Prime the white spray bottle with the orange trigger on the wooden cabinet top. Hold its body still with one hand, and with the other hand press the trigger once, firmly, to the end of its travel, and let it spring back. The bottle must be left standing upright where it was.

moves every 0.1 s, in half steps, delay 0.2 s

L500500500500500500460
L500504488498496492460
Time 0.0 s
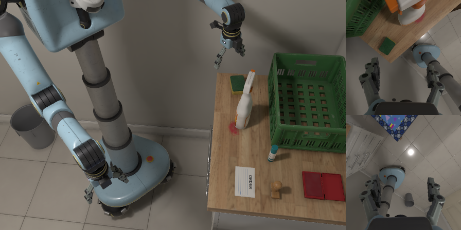C554 R435753364500600500421500439104e387714425 L544750500499600500420500439104e507701570

L503510468494490481460
L502514455489486472460
L501514453488484470460
L499512459486484471473
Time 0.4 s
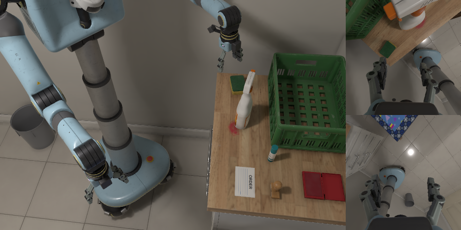C554 R435753364500600500421500439104e387714425 L544752494512599496425506434064e502707566

L502512464485484470500
L502510467485486470500
R498498501 L500510468486486471500
L499508470484486472500
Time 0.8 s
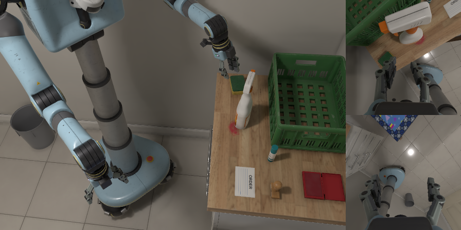C554 R435753364500600500421500439104e387714425 L545755486534593489435514425038e489716561

L499506475483486471500
L500506479483486471500
L501504481483486471500
L500504484483486471500
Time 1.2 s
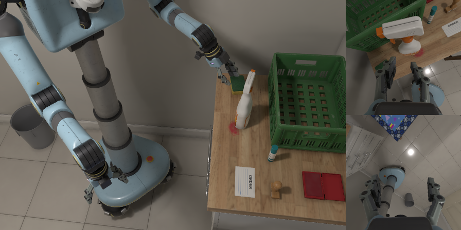C554 R435753364500600500421500439104e387714425 L545757481552584484446517418038e478721558

R500500500 L500502484483488471500
L499500487483488471500
L498500489481488472500
L498500489481488472500
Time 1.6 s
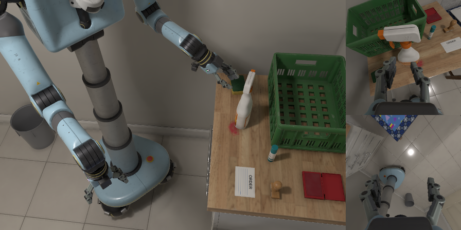C554 R435753364500600500421500439104e387714425 L545757477570569480458517411038e463725554

L500498488481488472500
L500496488483488471500
L502496487483490471500
L505494485481490472500
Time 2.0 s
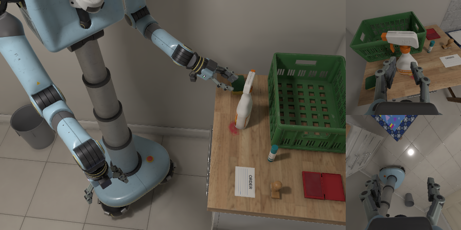C554 R435753364500600500421500439104e387714425 L546757474586546480472512405038e449726549

L511494482481488472500
L508494486487492477500
L503496494
hold
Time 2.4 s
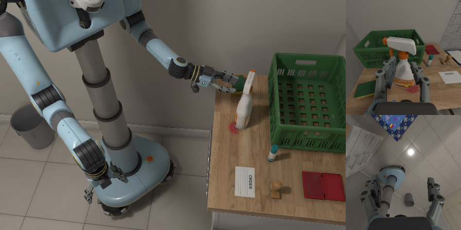C554 R435753364500600500421500439104e387714425 L547756471594528482480505402038e446727544

hold
hold
L503502501
L519518501
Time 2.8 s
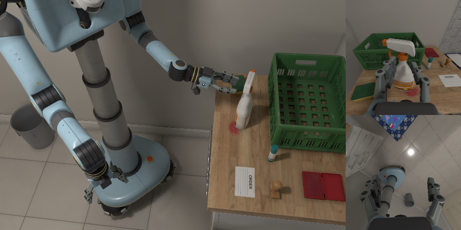C554 R435753364500600500421500439104e387714425 L547756471595525482480505402038e446727543

L537534500498498501500
L548530495
L549518493
L542510492
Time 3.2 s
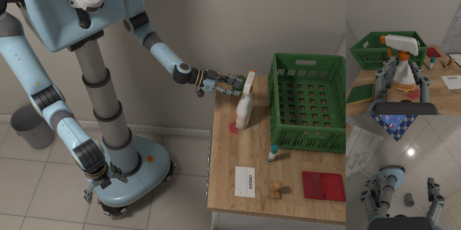C554 R435753364500600500421500439104e387714425 L553760470595525483481504402038e450727542

L532508495
L517504497
L504500500
hold
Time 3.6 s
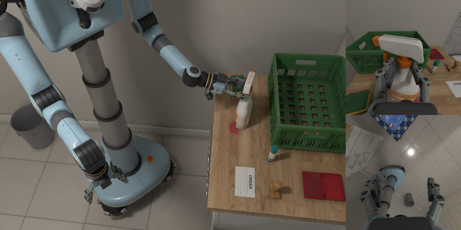C554 R435753364500600500421500439104e387714425 L561763469595525483481504402038e459727539

L498498501500500500485
hold
hold
hold
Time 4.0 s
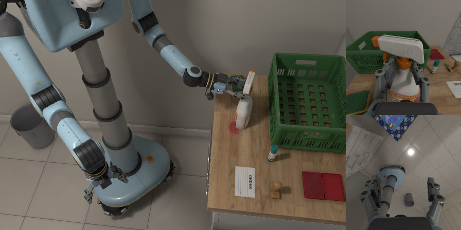C554 R435753364500600500421500439104e387714425 L561763469595525483481504402036e460727539

L499500503
hold
hold
L499500503502500499490
hold
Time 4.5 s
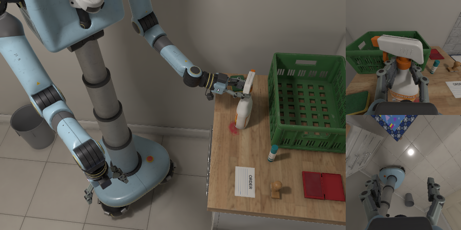C554 R435753364500600500421500439104e387714425 L561763469595525482481503402030e460727539

hold
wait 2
L499476498
R503498501499500498484 L498450492502502499500
R520486498495494491500 L494418478499508498500
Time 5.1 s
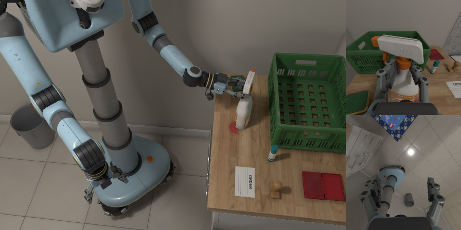C554 R435753364500600500421500439104e387714425 L561763469595525482481504402030e460727540

R535476493491490484500 L489402469498512497500
R546470492489488481500 L488396459498514497500
R551470492488486479500 L486398448497516495500
R551470492486486480500 L485400437497520495500
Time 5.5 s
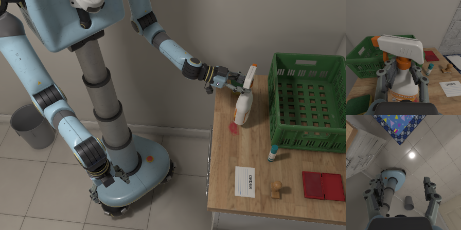C554 R440751363506600497423503436088e388714426 L560749465594527478476504403030e459727541

R549470493486488480500 L483402434498524497500
R549468493488488479500 L480406429498526497500
R549466493487488477500 L478410425497526495500
R549468493487486477500 L478414421497526495500
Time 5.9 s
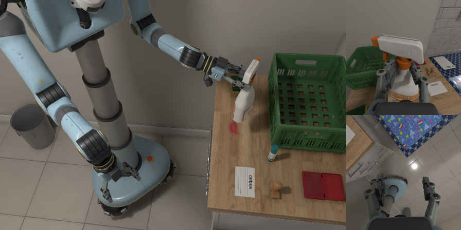C554 R452744361523596488432508427088e392713428 L556728451589528463461504408030e459727533

R550470494488486479500 L476418417498528497500
R550466494488488479500 L474424414496530498500
R548466495485488478500 L473428412496532498500
R548466495485486478500 L471432409498534497500
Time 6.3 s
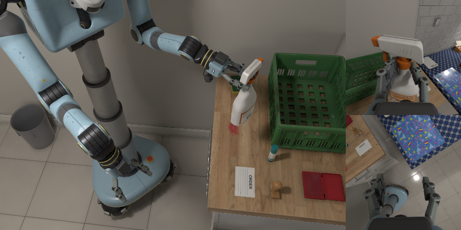C554 R464737359540590483441511420088e394713428 L551712434580527446443504418030e460726520

R549468497488486479500 L469436405498534497500
R549466497488488479500 L469442402496534498500
R547466498488488479500 L469444402497534499500
R547464498485488478500 L468450403499536498500
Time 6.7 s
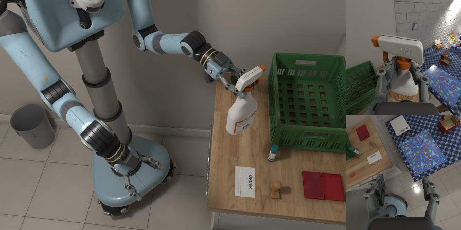C554 R473730358553582479450511414088e396712429 L546701416567526431427504431030e464723510

R547464498485488478500 L467454402499536498500
R547464498488486479500 L466460400497536499500
R546464499488486479500 L465464398497536499500
R546464499487488477500 L465468398499538498500
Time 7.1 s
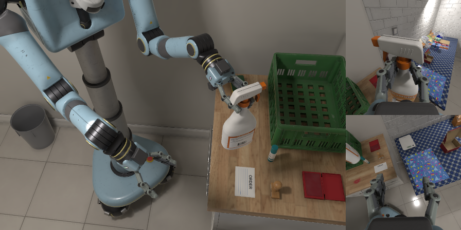C554 R486722358569569477461509408088e399710429 L539691392544526414411504455030e472715494

R547462501485488478500 L464470401500538500500
R547462501486488480500 L465474403500536500500
R545462502486488480500 L467480406500534500500
R540466502489490481500 L470484420500528500500
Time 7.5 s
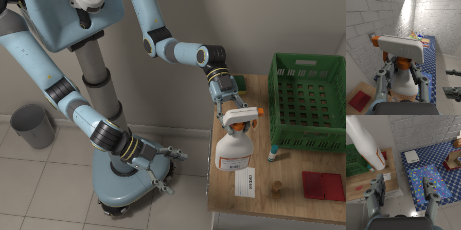C554 R495715357579557478470505405088e401709428 L532687372522525406402504478030e478706484

R534472503490492483500 L476486438500522500500
R518482503 L486486467499514498500
R503490505498498497500
hold
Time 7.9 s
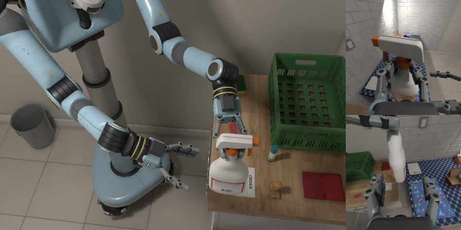C554 R505709357588544480478501403088e404706427 L526686353501525403400504500030e485693474

hold
hold
hold
L497492502498500501500
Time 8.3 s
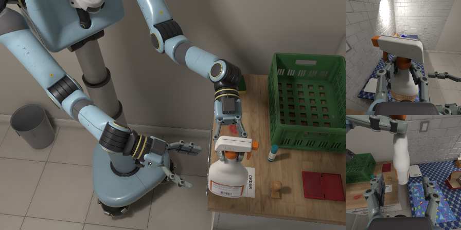C554 R505708358588542481478500402088e404706427 L526686352499525403400504502030e486691473

L494490501
hold
R497496502
L499494503
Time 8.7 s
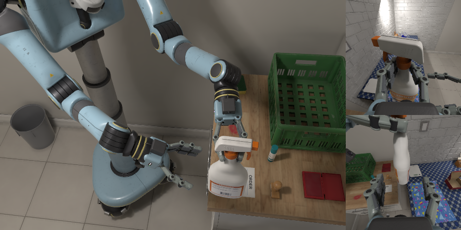C554 R505708357588542481478500402088e404706427 L526685352499525403400504502030e486691473

hold
R512502500
R545512497499498498500
R572520493
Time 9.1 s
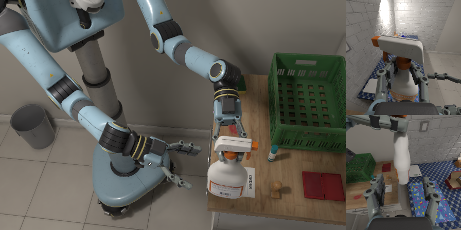C554 R506708357588542481478500402088e404705426 L525685352499525403400504502030e486691473

R579528489
R574528488499498498500
R560526488
R542518492499500498461
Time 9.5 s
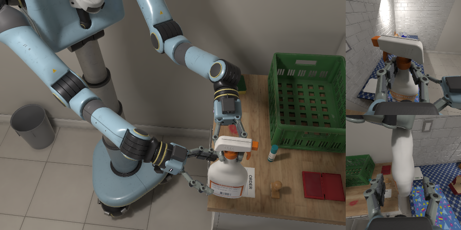C554 R521713355589542482480500402088e411697422 L526685352499525403400504502030e486691473

R520508498
R507502500
hold
hold
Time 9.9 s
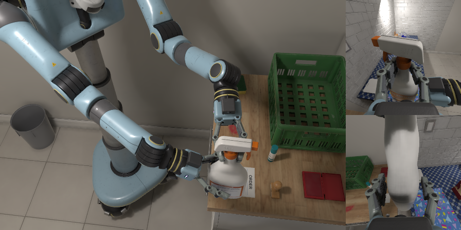C554 R529717353590540482481500402077e417685416 L526685352499525403400504502030e486691473

hold
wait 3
R497498502500500500490
R498498504
hold
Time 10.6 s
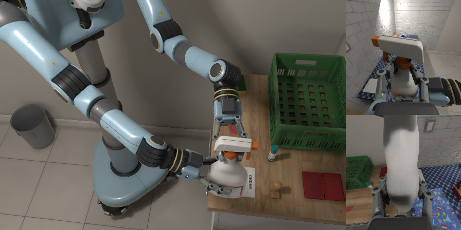C554 R529717353590540482481500402055e418684416 L526685352499525403400504502030e486691473

hold
R498498504500500500500
hold
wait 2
L499496503499500498510
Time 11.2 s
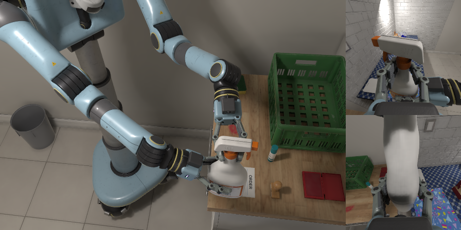C554 R529717354590541482480500402055e418685416 L526685352498526403400504503030e486691473

L499496503499500498508
hold
hold
L496500514
L499492538500502500500
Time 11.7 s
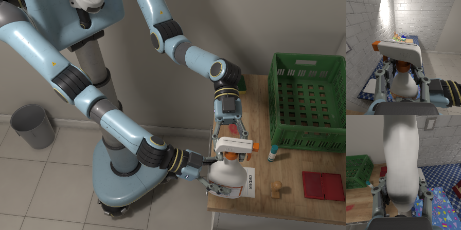C554 R529718354589541482481500402055e418685416 L526684352499525403400504503038e486691472

L503490549498506501500
L511496531499514503500
R499492503 L514502508499516503540
L509502499501510502540
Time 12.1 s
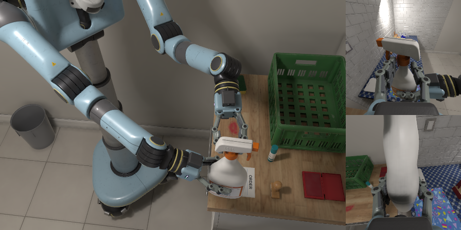C554 R529717354589541482481500402055e418685416 L526683359496524403400504505038e488694477

L501502502500504500540
L496496505500500500536
L496496505500500500500
hold
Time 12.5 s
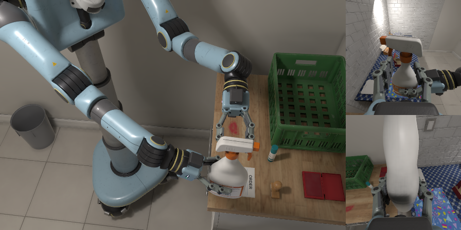C554 R529717354589541482480500402055e418685416 L528684358489524404401503512058e491692477

hold
hold
L500502496500504500500
L506508478500510500500
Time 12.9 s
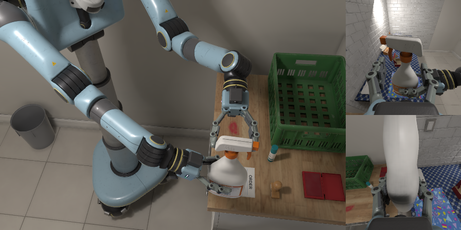C554 R529717354589541482480500402055e418685416 L528684359489525404401503512082e491692477

L508510466499514503500
L501510462499512503500
L493508472501506502482
L489502488501502502500
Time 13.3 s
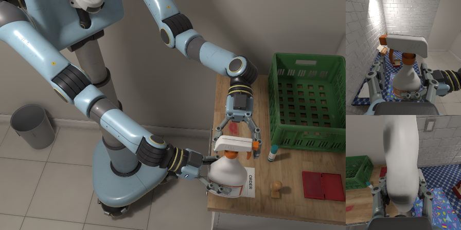C554 R529717354589541482480500402055e418685416 L529685354482524405402502519082e495685473

L491498501502500503464
L493496504501500506500
L493500504501500506468
L497500502
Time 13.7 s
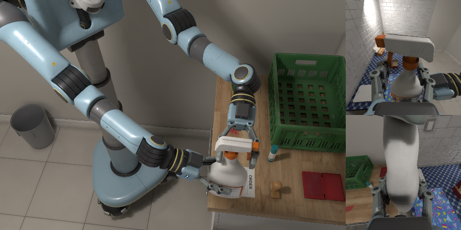C554 R529717354590541482480500402055e418685416 L528687350479524405402500522060e497679470

hold
L501496502
hold
hold
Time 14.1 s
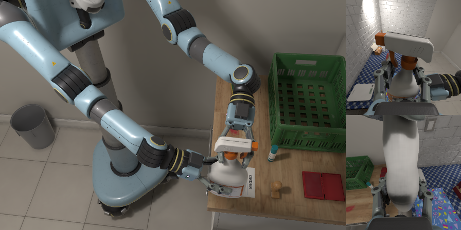C554 R530717354590541483481501402055e418684416 L527687350477524406403494522044e496679470

hold
L507496500497498490509
L512496500496498486529
L509496499497498488500
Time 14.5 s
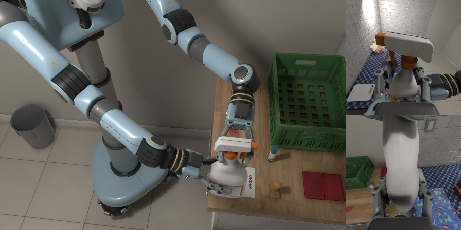C554 R529717354590541483481501402055e418684416 L527687350478524406403496522051e497679470

hold
hold
L498496508
L506490534501492497500
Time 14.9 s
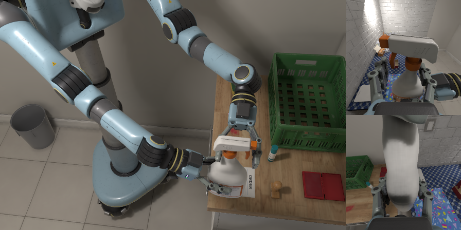C554 R529717354589541482480500402055e418685416 L529687349480524405402501521074e497678470

L508484558500484496500
L484482553498480497500
L460482530498482497500
L465486511499488498500
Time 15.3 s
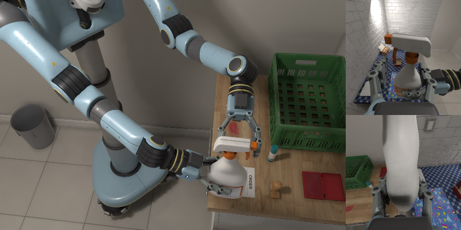C554 R529717354590541482481500402055e418685416 L530685357488525404401503513074e494688475

hold
L497498502500500500500
L499500503500500500464
L498498504
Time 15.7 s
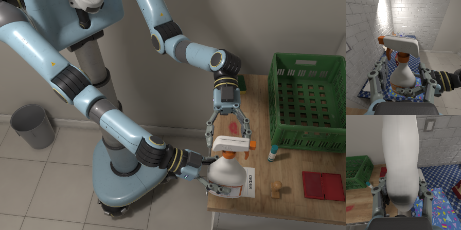C554 R529717354590541482480500402055e418685416 L525683359495525403400504506074e486696477

hold
hold
L498498501
hold
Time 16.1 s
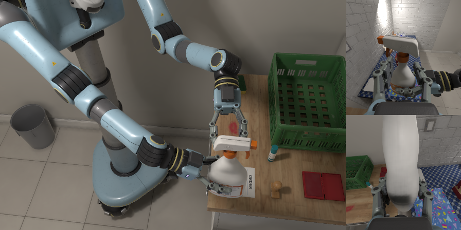C554 R529717354590541482480500402055e418685416 L525683360496525403400504506044e486696477

L498498501
L498500489499496498500
L497504474499494498500
L497506467499494498500
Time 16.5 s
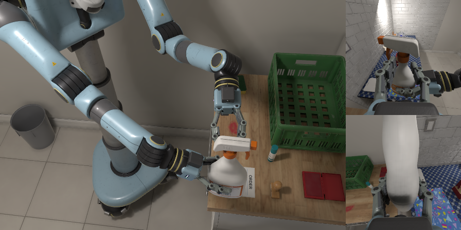C554 R529717354589541482480500402055e418685416 L525683358497525403400505505038e486696476

L499506470
L498502485
hold
hold
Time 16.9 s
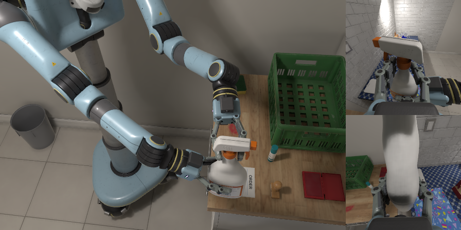C554 R529717354589541482480500402055e418685416 L525685352499524403400505502038e485692473

L498498504500500500484
hold
hold
hold
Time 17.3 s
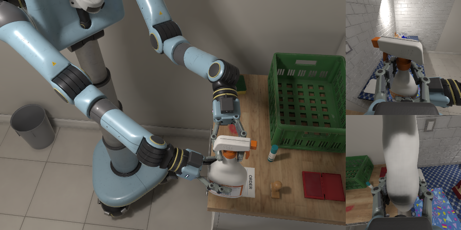C554 R529717354589541482480500402055e418685416 L525685352499524403400505502032e485692473

hold
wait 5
L499498505
hold
hold
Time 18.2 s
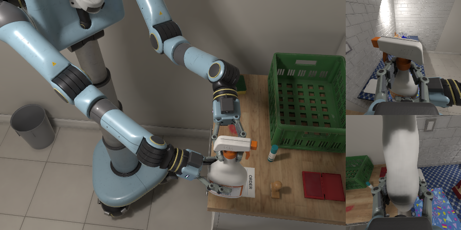C554 R529717354589541482480500402055e418685416 L525685352499524403400505502030e485692473

hold
R498494501502500499533
hold
hold
hold
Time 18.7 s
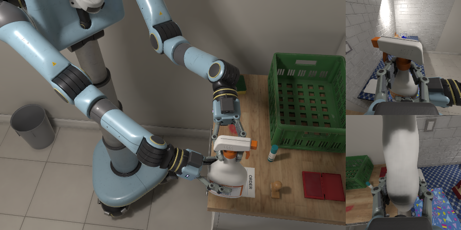C554 R530716354590540482480500402059e418684416 L525686352499525403400505502030e485692473

hold
hold
R482494505500500500516 L498492504
R460482511
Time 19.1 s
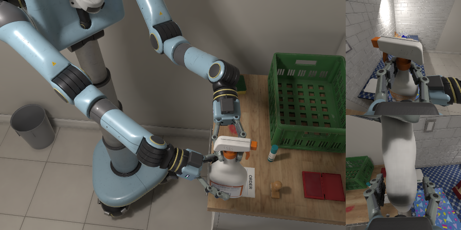C554 R529716354590541482480500402088e418684416 L525686352499525403400505502030e485692473

R436470516
R419460519
R414460519 L502494520500494500500
R420462518 L513496550500484500500
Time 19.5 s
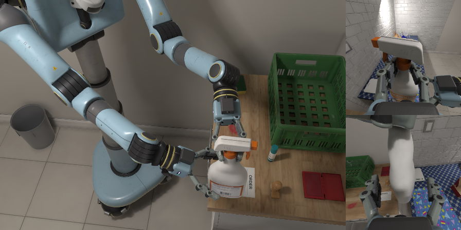C554 R522713355590541482480500402104e413695421 L525686352499525403400505502030e485692473

R434468517 L521500578500474500500
R451476514 L529502594497468499500
R469484511 L531504602496466500500
L532510604497464499500
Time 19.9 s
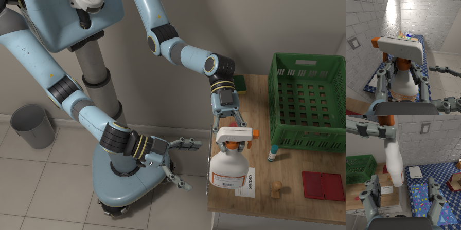C554 R505706358589541482480501402104e403706427 L528686362510526404401505491030e481700478

L531516602497464499500
L533518601497464499500
L531522602498464501500
L531526602497464499500
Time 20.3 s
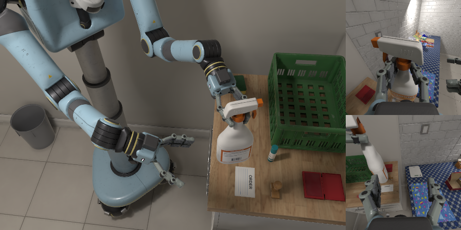C554 R501704359590541482480501402104e401708427 L535689384535525410406505465030e473713491

L531534602497464499500
L530538600497466499500
L528542597498466501500
L530544596498466501500
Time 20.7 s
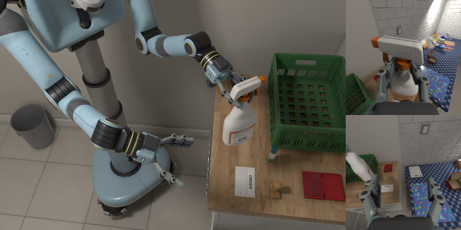C554 R501704359590541482480501402104e401708427 L542695406557525422419504442030e466721504

L528550592499466498500
L527554591499468498500
L524560590500470500500
L525564587500470500500
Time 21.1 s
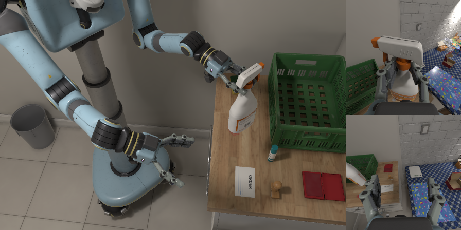C554 R501704359590541482480501402104e401708427 L549706426574524438435504424030e462725518

L522568582500470500500
L521572578500472500500
L520576574501474502500
L518582571501476502500
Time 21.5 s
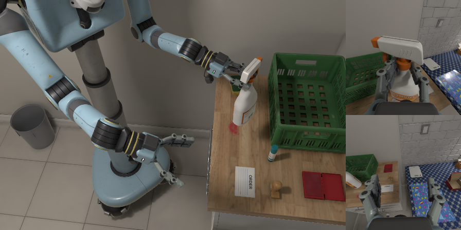C554 R501704359590541482480501402104e401708427 L555722446587524457455503411030e459727533

L516586564500478500500
L515588558500480500500
L511586551501482502500
L508582542501486502500
